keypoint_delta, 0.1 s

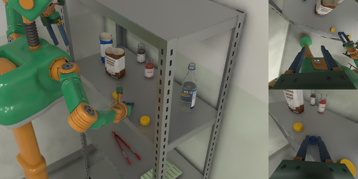R -34 855 1033, 20 49 85, 97 -1 -22, 30. L -330 626 1190, 24 97 -5, 84 -24 -49, 56. Camera 1908, 0 60 80, 100 1 0

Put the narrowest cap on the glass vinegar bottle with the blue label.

R501497500529500493470501507 L500500500
